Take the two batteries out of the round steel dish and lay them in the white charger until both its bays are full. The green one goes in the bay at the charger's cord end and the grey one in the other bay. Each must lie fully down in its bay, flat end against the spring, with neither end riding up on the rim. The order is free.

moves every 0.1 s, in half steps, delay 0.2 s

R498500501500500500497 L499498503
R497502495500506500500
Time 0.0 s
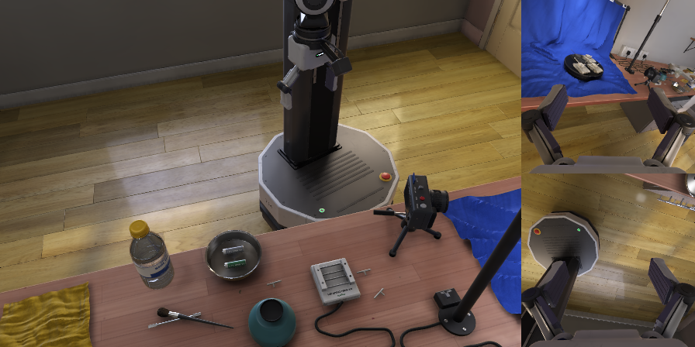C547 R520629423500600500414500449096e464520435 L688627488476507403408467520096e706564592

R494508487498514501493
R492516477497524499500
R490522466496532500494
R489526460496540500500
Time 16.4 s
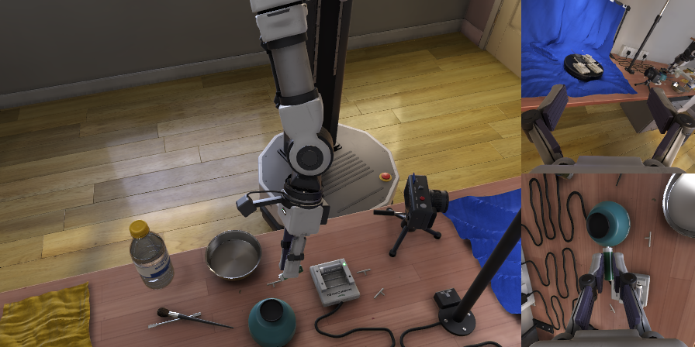C547 R509663347483591463474532591011e503547408 L688627487476507403408466520096e706564592

R565562535533504510500
R542556528522502505500
R521542518513502501500
R505522508
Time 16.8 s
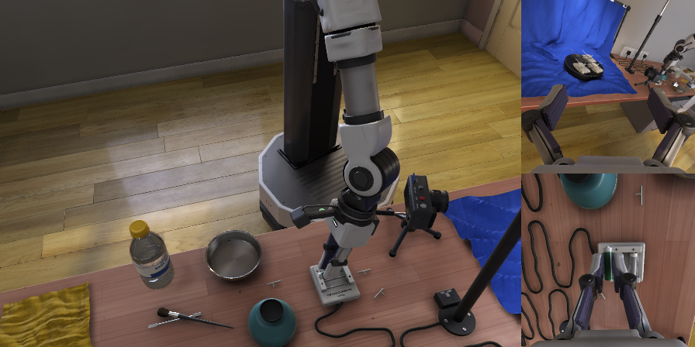C547 R526672351475595483475511596011e526558407 L688627488476507403408466520096e706564592

hold
R498500501
hold
hold
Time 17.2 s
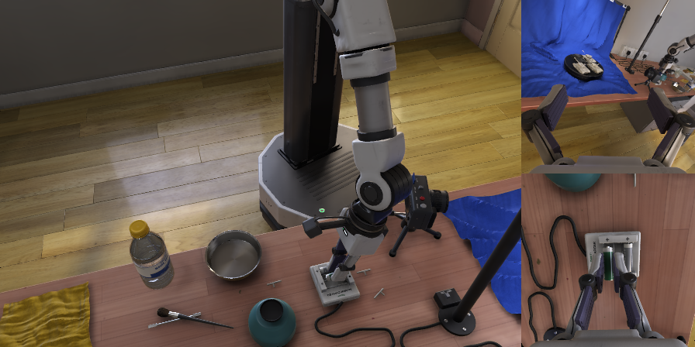C547 R530678354474596489476505597011e530564407 L688627488476507403408466520096e706564592

R498506501
R501514502
R501520502
R498516501
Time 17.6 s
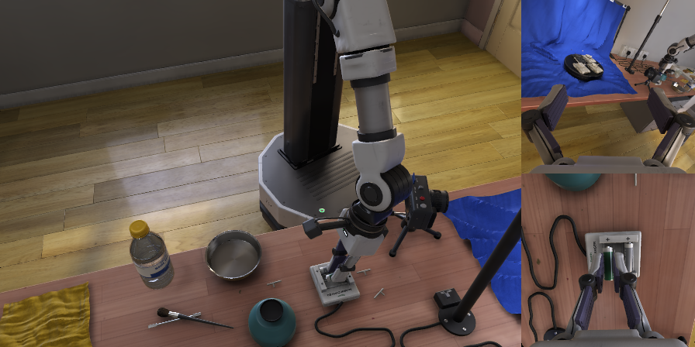C547 R530679354474596489476505597011e530565407 L688627488476507403408466520096e706564592

R493510500
R491504501498500501500
R494502502496500509500
R498504501495500518500
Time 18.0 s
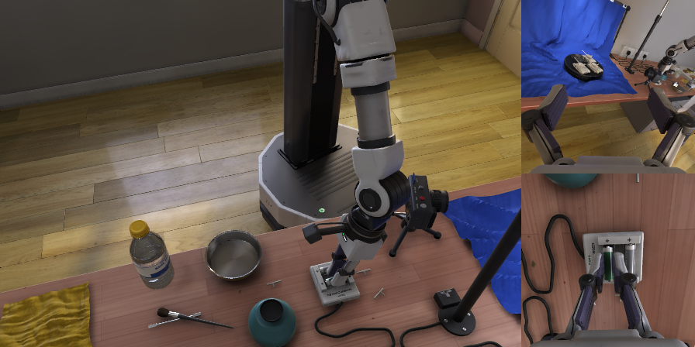C547 R530682353474596489476505597011e530568407 L688627488476507403408466520096e706564592

R503512501493500523500
R503522501493500523500
R498530501496500519500
R497532502497500514500
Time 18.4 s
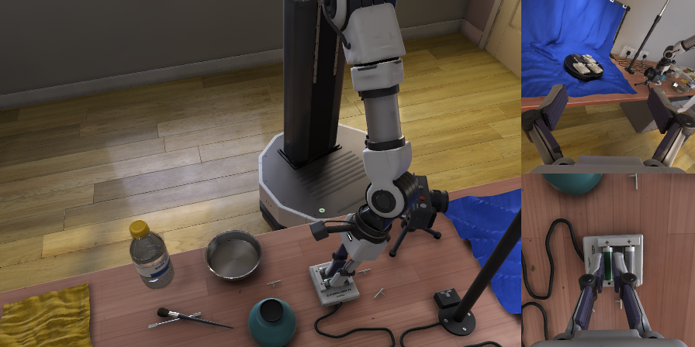C547 R529683353463592486476505597011e534571408 L688627488476507403408466520096e706564592

R496526500
R494526502
hold
hold
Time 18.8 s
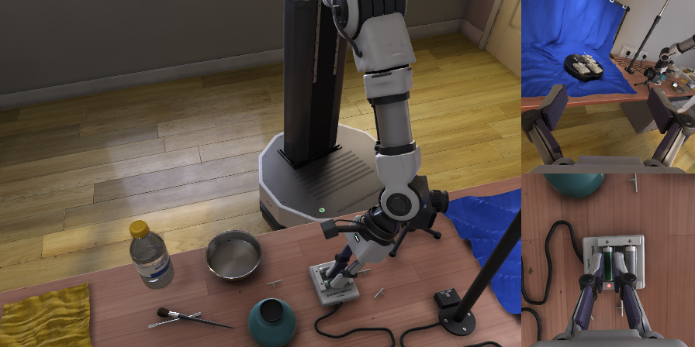C547 R530684353455588483476506597011e538576409 L688627489476507403408466520096e706564592

hold
R497514502
R498504501502500499510
R499500503502500499506
hold
